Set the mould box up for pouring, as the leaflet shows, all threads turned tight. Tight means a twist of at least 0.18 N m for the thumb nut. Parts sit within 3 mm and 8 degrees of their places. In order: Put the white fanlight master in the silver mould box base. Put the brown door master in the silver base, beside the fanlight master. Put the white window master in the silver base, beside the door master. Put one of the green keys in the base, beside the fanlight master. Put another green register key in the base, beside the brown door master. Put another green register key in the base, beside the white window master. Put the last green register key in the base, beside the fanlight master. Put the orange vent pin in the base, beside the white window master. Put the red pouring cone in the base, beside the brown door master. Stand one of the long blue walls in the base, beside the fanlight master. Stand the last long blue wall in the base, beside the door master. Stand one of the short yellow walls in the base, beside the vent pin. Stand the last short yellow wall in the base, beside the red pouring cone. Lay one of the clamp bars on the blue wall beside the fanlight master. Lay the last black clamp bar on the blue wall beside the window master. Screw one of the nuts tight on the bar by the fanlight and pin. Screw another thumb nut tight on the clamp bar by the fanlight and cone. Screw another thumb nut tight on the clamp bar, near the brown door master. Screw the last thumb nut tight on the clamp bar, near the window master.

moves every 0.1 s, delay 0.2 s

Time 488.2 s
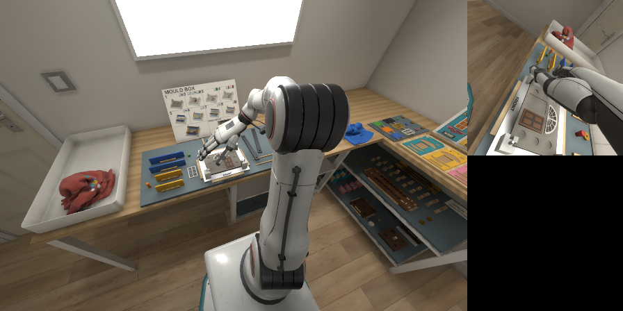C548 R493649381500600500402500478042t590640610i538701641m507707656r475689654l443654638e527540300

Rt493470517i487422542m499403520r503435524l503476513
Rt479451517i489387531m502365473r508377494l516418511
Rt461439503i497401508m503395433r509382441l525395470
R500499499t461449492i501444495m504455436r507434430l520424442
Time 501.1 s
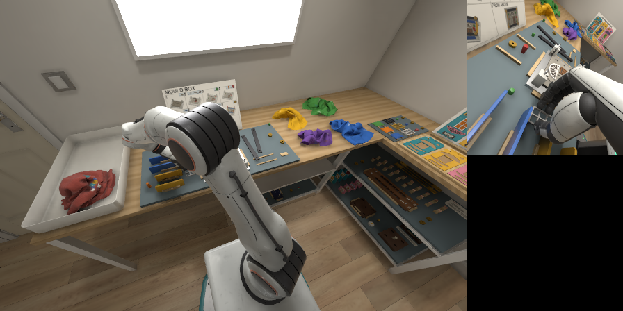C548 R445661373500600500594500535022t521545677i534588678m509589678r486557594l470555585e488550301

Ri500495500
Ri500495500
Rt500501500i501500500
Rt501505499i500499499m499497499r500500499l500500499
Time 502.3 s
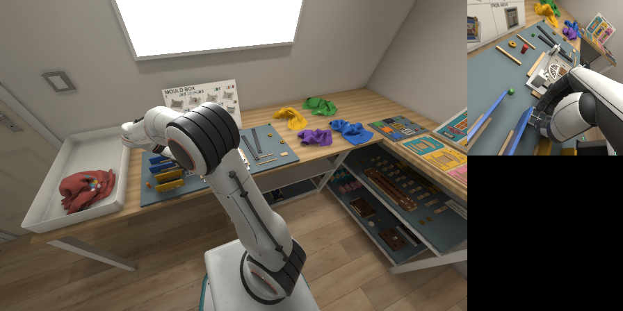C548 R445661373500600500594500535019t521545677i534583678m509588678r486557586l471556577e488550301

R502474500r500501496l500501497
R506467500500501500500
R512468501r500501497l500501498
R524472503500501500500r500502498l500501498
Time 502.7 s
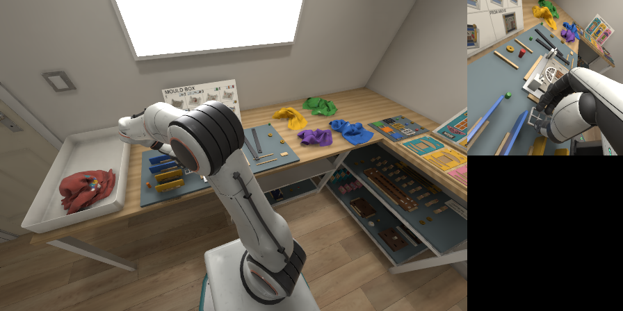C548 R446651373500600500594500534019t521545677i534582678m509588678r486558581l470558574e491548298

R536479505500502500500
R550487507500503500500
R560496508500503500500r499502499l500501500
R560506507500504499500
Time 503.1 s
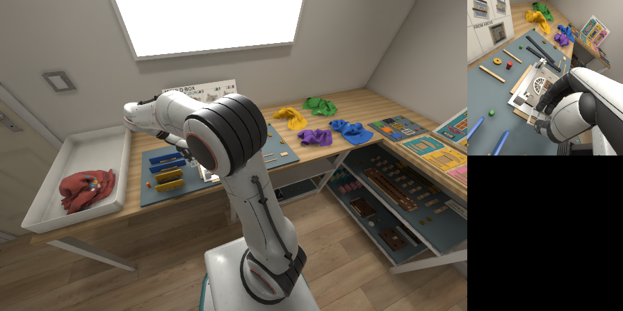C548 R460643376499600500595501532019t521545677i534582678m509588678r486560580l469559572e501542294

R553515506500504499500
R533523504
R513526501
R502518500
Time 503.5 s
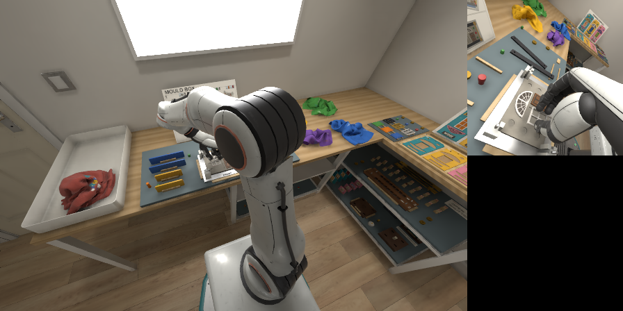C548 R481651378498600499596502528019t521545677i534582678m509588678r486561579l469560572e509540292

R500506499
hold
hold
hold
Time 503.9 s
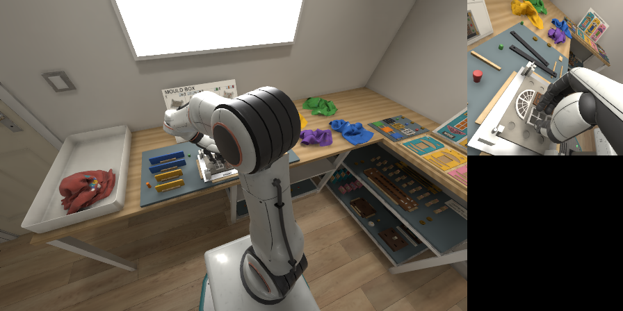C548 R481654378500600500596500528019t521545677i534582678m509588678r486561579l469560572e508540294

hold
R501500500
hold
R501499500
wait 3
R502503500
R502506500500501499500
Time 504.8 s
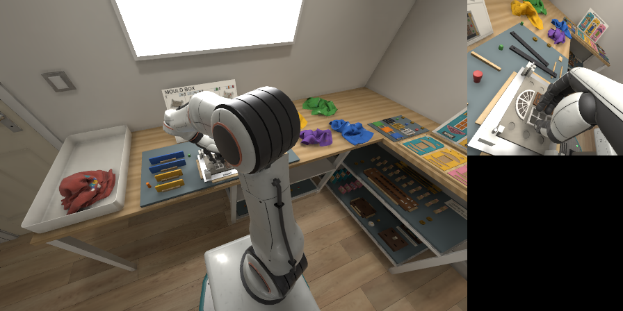C548 R481654379500600500596500528019t521545677i534582678m509588678r486561579l469560572e508540294

R502507500
R501505500
R501503499
hold
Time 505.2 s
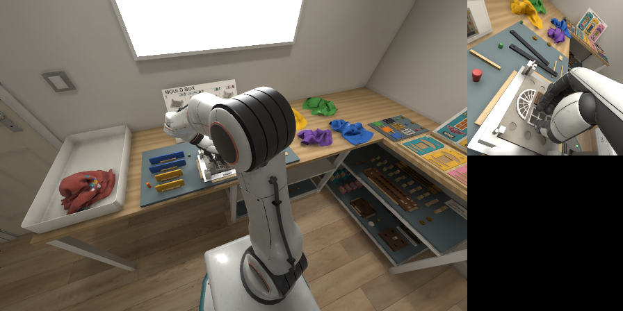C548 R482656379501600500596499527019t520545677i534582677m509588678r486561579l469560572e507541295

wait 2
Rt502510497i499497499m500495498r500500501l501499501
Rt502505499i499502500m500498499r500497504l501498505
Rt501499500i500506501m500501500r500495508l501497509
Rt501497500i500508501m500502500r500497512l501497510
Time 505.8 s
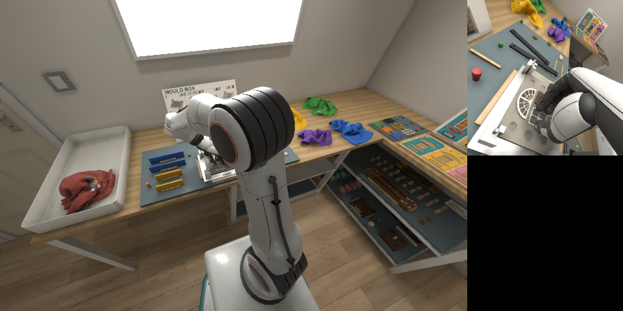C548 R482657379501600500596500527019t520545677i534582677m509588678r486561580l469559573e507541295

Rt501496500
Ri500503500m500502500r500501505
Rt500497501r500500502l501500501
Rr500500501
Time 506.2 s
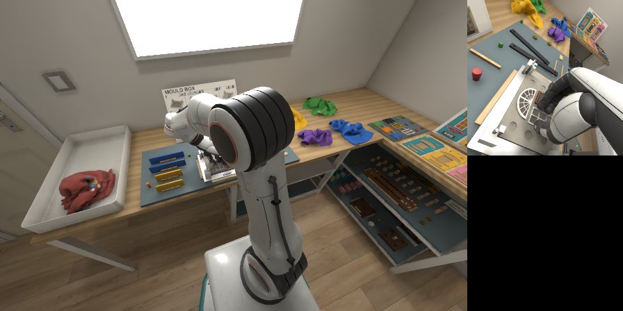C548 R482657379500600500596500527026t521543676i533590678m509590678r486557592l469556584e507541295

R501494500t500498500
R501485500
R501474499t500500499
R501468499t500501500
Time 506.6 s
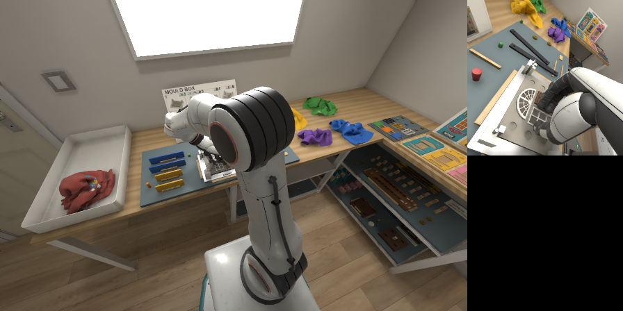C548 R482654379500600500596500527029t521541677i534591678m509591678r486557593l470556584e508541294

R501468499t500502500
R501475500
R501484500
R501493500
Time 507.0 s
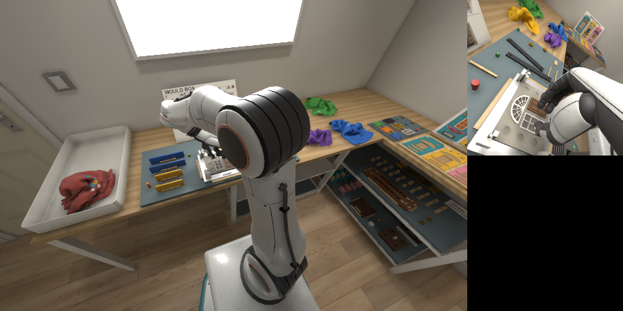C548 R482641379500600500596500527027t521542677i534591678m509591678r486557593l470556584e511539290

hold
hold
Rt500498501i500503501m500499499
Rt500486503i499517504m499489492
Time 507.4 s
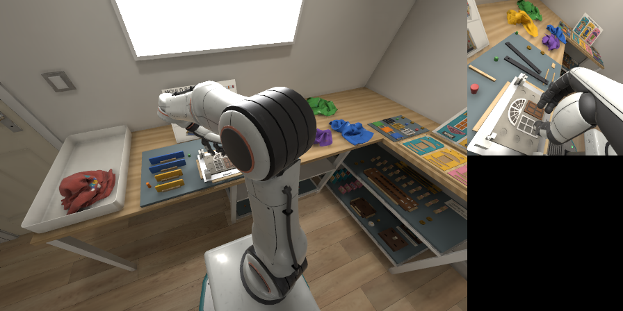C548 R482640379501600500596499527027t522542677i534591678m509591678r486557593l470556584e511539290

Rt500468503i495533503m498474467
Rt500452499i490547498m499473445
Rt500461497i491537495m500485442
Rt500473495i497523495m501500467
Ri497508497m501500486
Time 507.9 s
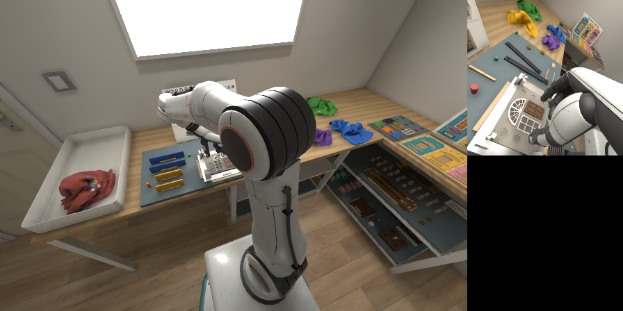C548 R482640379501600500596499527074t521502679i526634681m507562631r486557593l470556584e511539290

Rm501500495
hold
hold
hold
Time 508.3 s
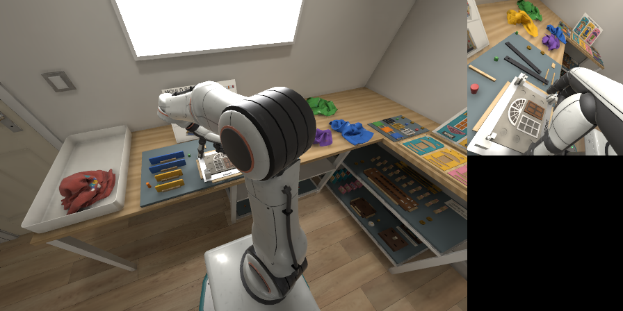C548 R482640379501600500596499527098t521484675i522645677m509562607r486557593l470556584e511539290

R499494500500499501500t500505501i499499500
R497490501500497501500t500513502i499493501
R495489502500493500500t500517501i500489500
R492492503500490500500t500514500i500492499
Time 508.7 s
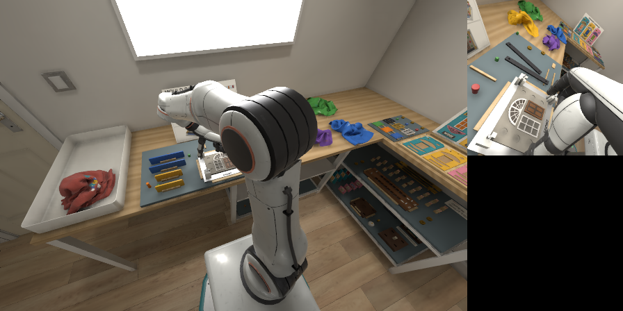C548 R481637379500600500595500530085t521493677i521636680m509562606r486557593l470556584e512538289

R490494503500489500500t500511500
R489496504500488500500t500512500i500494499
R490497504500488500500t500514500i500489500
R491498504501489501500t500512500i500488500
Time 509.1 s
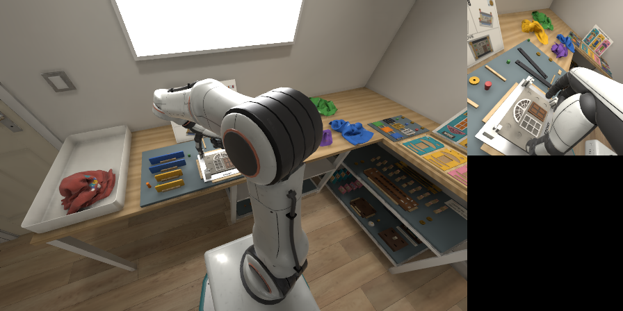C548 R477635381501600499590500544067t521508677i521630678m509562606r486557593l470556584e512538288

R490498504501489501500t500510500i500488500
R490498504500488500500t500509500i500488500
R490499504500488500500t500509500i500488500
R490499504501489501500t500509500i500488500
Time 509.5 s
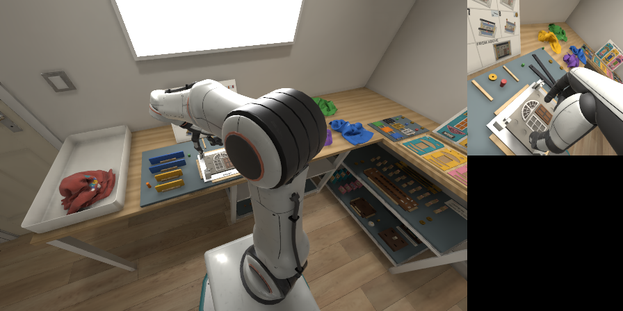C548 R472635383501600499581500559044t521522677i521613678m509562606r486557593l470556584e513538286

R490499504501489501500t500509500i500488500
R490499504500489501500t500509500i500488500
R491499504500489501500t500510500i500488500
R491499504501489501500t500510500i500488500
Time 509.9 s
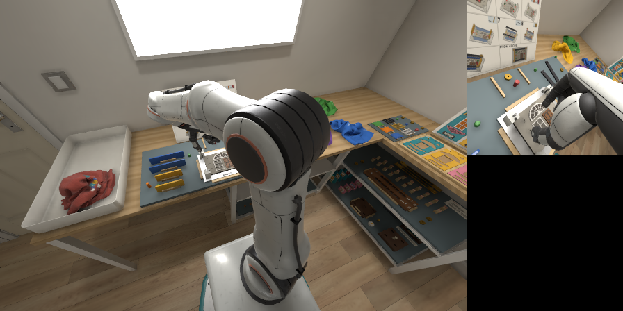C548 R467635385501600499569500572026t521533677i522598678m509562606r486557593l470556584e513537285

R490499503501488500500t500510500i500494500
R490499503500488500500t500499500
R490498504500489501500t500505499i501492498m500500498r500500499l500500499
R490498505500489501500t500501500i500498500m499500500r500500501l500500501
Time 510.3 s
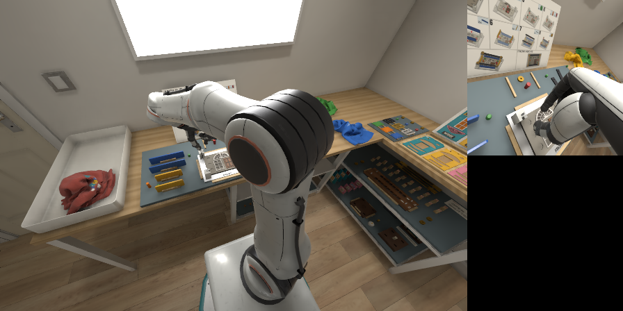C548 R462635387501600499554500584012t521542677i522588678m509562606r486557593l470556584e514537284

R491499504500489501500t500504500i500499500m500500501
R491500504501488501500t500503499i500498499m500500501r500501500l501500500
R491499504501488501500t501510497i502489497m500500496r500500496l501500497
R490499504500489501500t500501500i500499500m500500499r500500499l501500500
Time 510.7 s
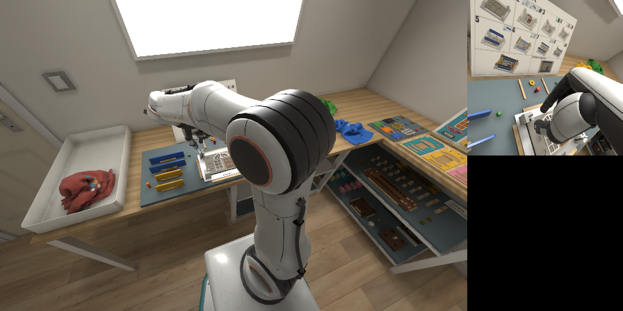C548 R457635388500600499540500592006t522546676i522585678m509562606r486557594l470556585e514537284

R490499504500489500500t500503500i500498500m500500498r500500499l500500499
R490499504501488500500t499496502i498508502m500500503r500500502l500500502
R490499504501488501500m500500502
R490499504500489501500i499505501
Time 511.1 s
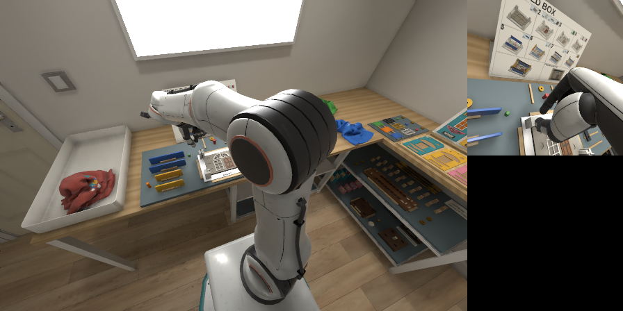C548 R452635391501600500521500598002t522549676i522583677m509562605r486557593l470556584e514537284

R490499504500489501500
R490500504500488501500t500499500
R491501504500488501500
R491502504501489501500
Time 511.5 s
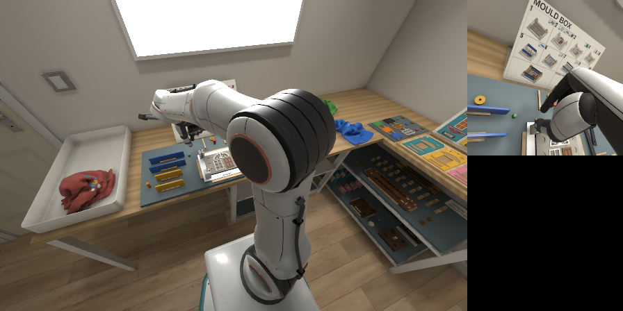C548 R447635393501600499504501600005t521547677i522585678m509562606r486557594l470556585e514537285

R490503504501489501500
R490505504500489501500
R491509504500489501500
R492513503500490501500
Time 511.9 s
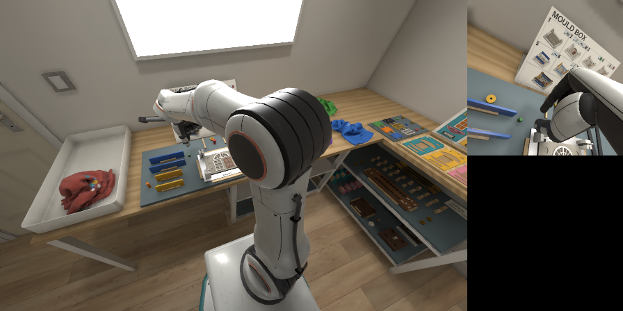C548 R443636394501600500489500599005t521547677i522585678m509562606r486557594l470556585e513538287

R495517502500493501500
R498520501
R501520499
R501518499501500500500
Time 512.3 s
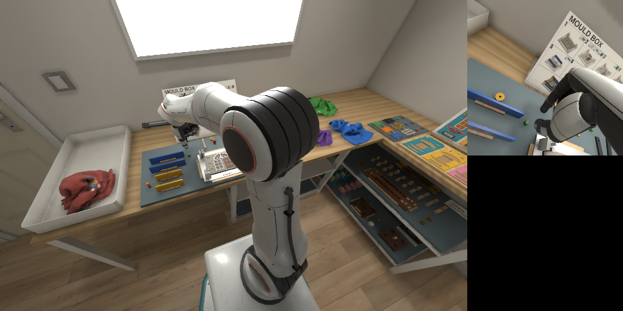C548 R440644395500600499478501598005t521547677i522585678m509562606r486557594l470556585e511539290

R501515499
R501511499
R501504500
R501500500
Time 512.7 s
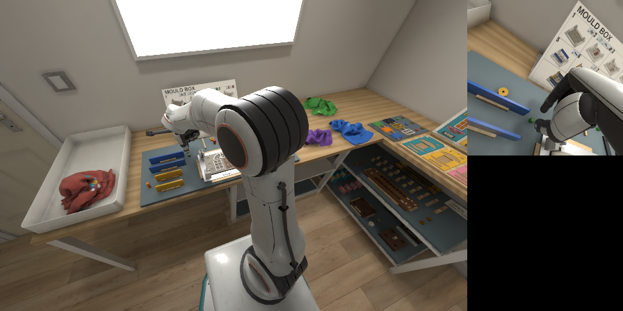C548 R440651395500600500478500598005t521547677i522585678m509562606r486557594l470556585e510540292

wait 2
R501499499
R501500499
R501505500
R501512501
R502518500
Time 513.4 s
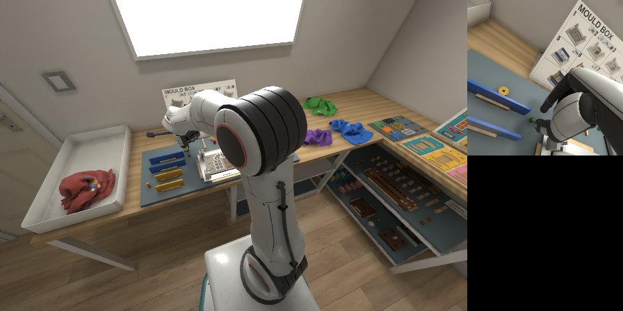C548 R440652395500600500478500598005t521547677i522585678m509562606r486557594l470556585e509540293

R501520500500500501500
R501517500
R501512500
R501505499
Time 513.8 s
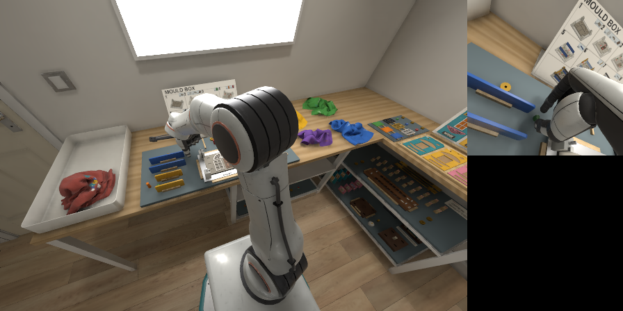C548 R440660396500600500478500598005t521547677i522585678m509562606r486557594l470556585e507541296

hold
R501499499
hold
hold
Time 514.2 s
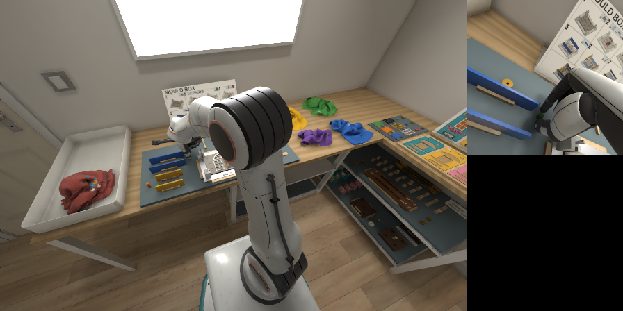C548 R440662396500600500478500598005t521547677i522585678m509562606r486557594l470556585e507542297

hold
R501498500t500503500i500498500
Rt500505500i500496500
Ri500496500
Rt500504500i501495500
Rt500502499i500498499l500500499
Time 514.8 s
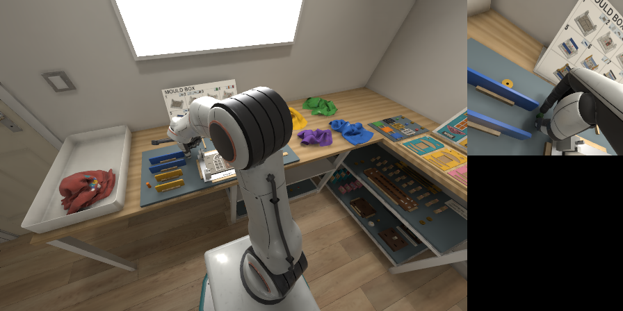C548 R440662396500600500478500598001t521550677i522583678m509562606r486557594l470556585e507542297

Rt501506498i501495498m500500496r500501497l500500497
Ri501495498m500499495r500500496l501500496
Rt501507498i501494498r500500496l501501496
Rm500500495r500500496l501501496
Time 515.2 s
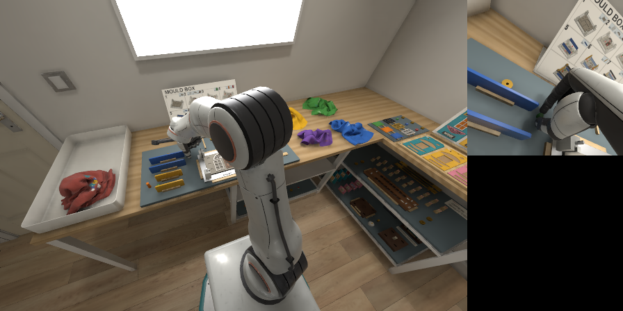C548 R440662396500600500478500598000t522551676i523582678m509562602r486557591l470556582e507542296

Rm500500495r500500496l501501497
Rr500501496l500501497
R501497499m500500496r500501496l500501497
R501486499m500500496r499501496l500501497
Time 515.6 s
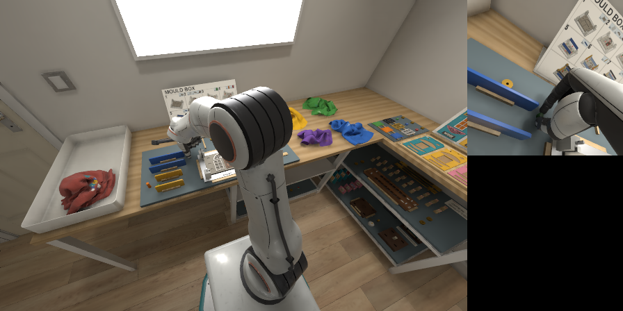C548 R440662396500600500478500598000t522551676i523581678m509562597r486558586l470557577e507542296

R501474499
R502467499m500501497r499502498l500501498
R505467498500501500500
R508467497499503500500
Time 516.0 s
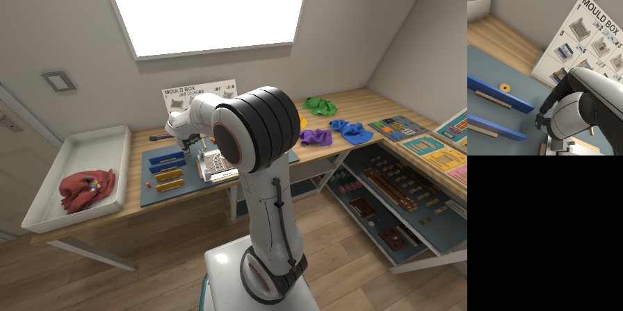C548 R441651396499600500479500598000t522551676i523581678m509563592r486559582l469559574e509540293

R512468496499505500500
R523470493500509500500
R534475489500513500500
R546487484500518500500
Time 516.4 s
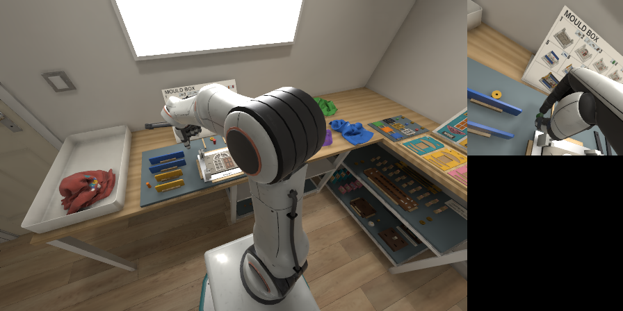C548 R446639394499600500487500599000t522551676i523581678m509563592r485560582l469559574e515537286

R553504482499521500500
R543526486499517500500
R526542492500510499500
R512544496500505498500
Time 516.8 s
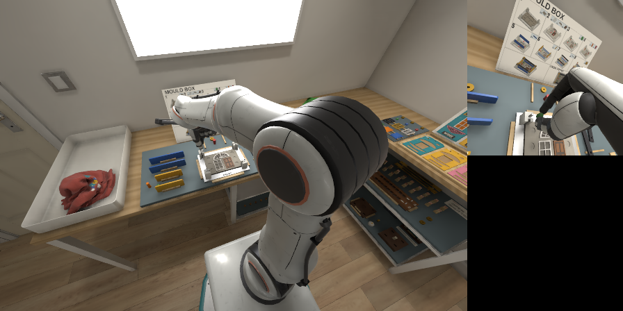C548 R466643387497600500514500599000t522551676i523581678m509563592r485560582l469559574e522535277

R504533499
R501518499
hold
hold
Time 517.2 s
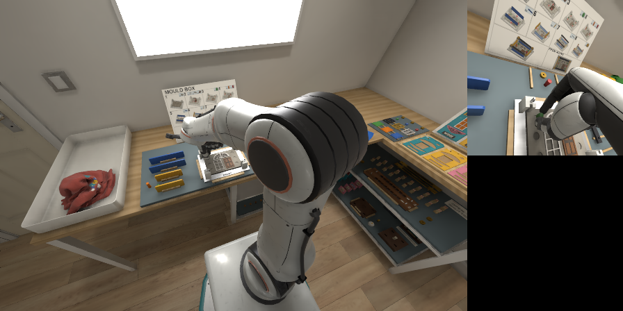C548 R468655387499600500517500599000t522551676i523581678m509563592r485560582l469559574e519536282

hold
R501501500
R501503500499500501500
R501504500
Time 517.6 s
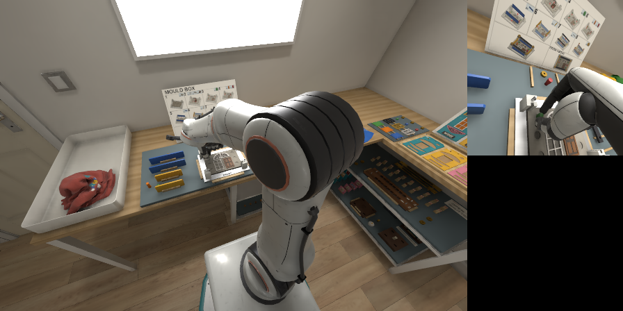C548 R468655387499600500517500599000t522551676i523581678m509563592r485560582l469559574e519536282

R501503500
hold
hold
hold
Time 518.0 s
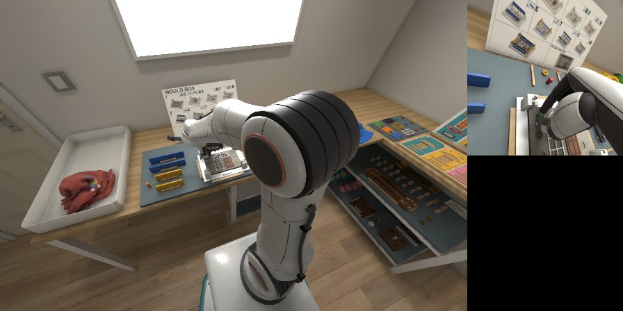C548 R468657387498600499517501599000t522551676i523581678m509563592r485560582l469559574e518536283

Rt500503499i500497499
Rt501500500i500499500
Rt500499500i500501500
Rt500499500i500502500
Rt500498500i500503500
hold
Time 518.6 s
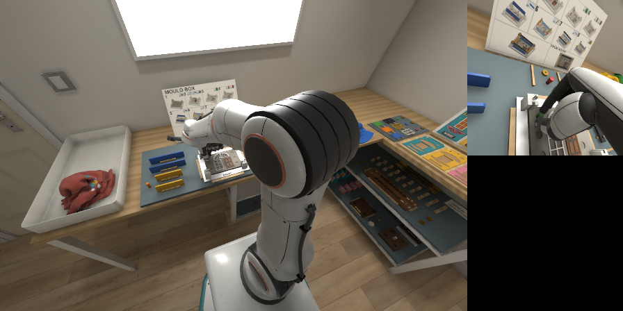C548 R468657387498600499517501599002t522549677i523583678m509563592r485560582l469559574e518536283

Rm500500501r500500501l500499501
Rt500499500m500497505r500497504l500499502
Ri499501500m500497506r501496505l501496505
Rm500498506r500499509l502497505
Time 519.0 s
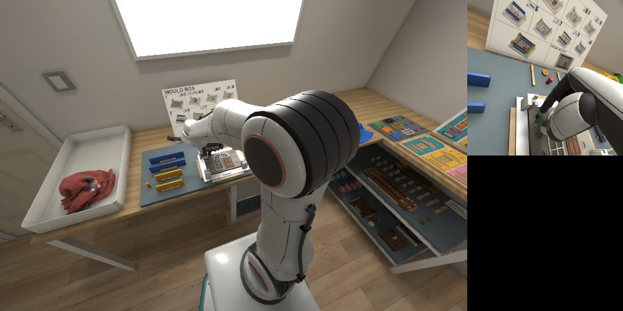C548 R468657387498600499517501599004t522548677i523585678m509562594r486559583l469558575e518536283

Rm500499505r500500507l502497505
Rm500500503l501500502
Rm500500503r500500503l500500502
R502493502t500499500m499501503l500500502
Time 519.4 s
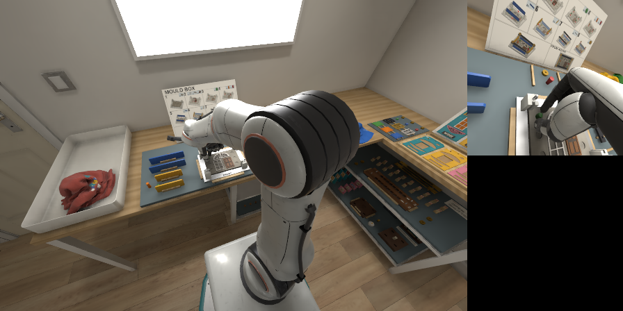C548 R468657387498600499517501599004t522548677i522586678m509560600r486557592l470554581e518536283

R504482505l500500502
R511476515m500501502l500501502
R521478528m500501502
R529485539m500501502
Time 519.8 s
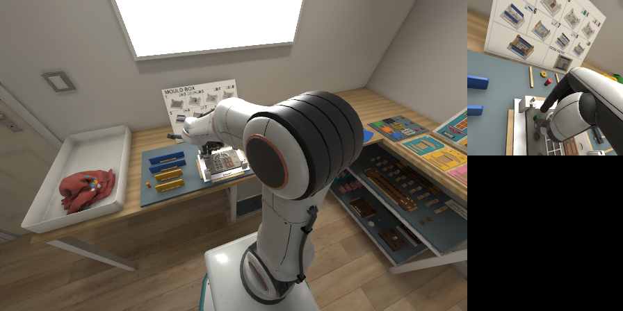C548 R470651390498600500517501599005t521547677i522586678m509560603r486557594l470555583e520536281

R532492543500500499500
R533496546
R534498546
R534499546
